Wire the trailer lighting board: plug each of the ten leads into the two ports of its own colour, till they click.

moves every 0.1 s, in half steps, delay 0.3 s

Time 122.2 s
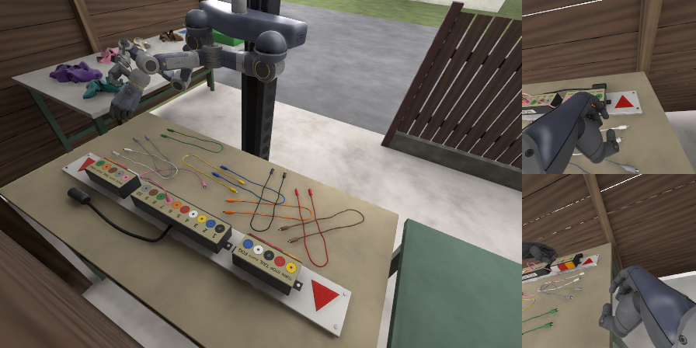C544 R341642537557558442429500430011t517529606i518566608m506544575r490540566l478539560e397652585 L368639460455589508519500598010t517471606i518435608m506457575r490460566l479461560e453600536

L502588500
L502562502
L502532502
hold
hold
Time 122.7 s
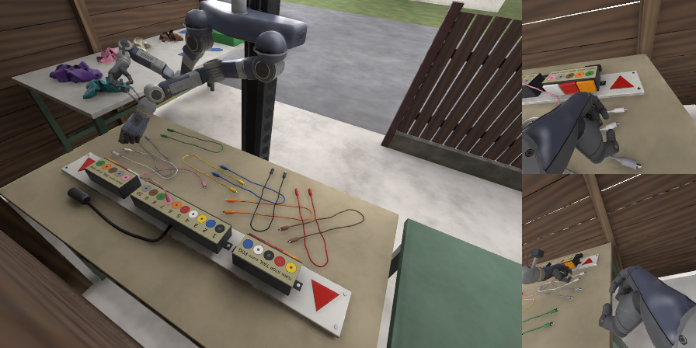C544 R341642537557558442429500430011t517529606i518566608m506544575r490540566l478539560e397652585 L367667461455589508519500598010t517471606i518435608m506457575r490460566l479461560e455615534

hold
hold
hold
L504496498
hold
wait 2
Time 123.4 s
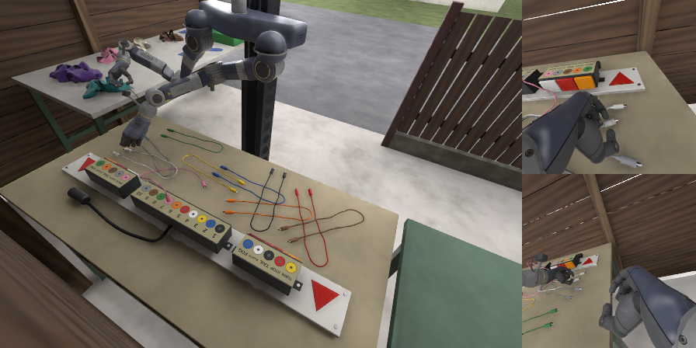C544 R341642537557558442429500430011t517529606i518566608m506544575r490540566l478539560e397652585 L367670461455589508519500598010t517471606i518435608m506457575r490460566l479461560e455617533

L501508492500492500500
L500516484500482500500
L500520482500474500500
L500522482500472500500
L501524488500480500500
L503524492500490500500
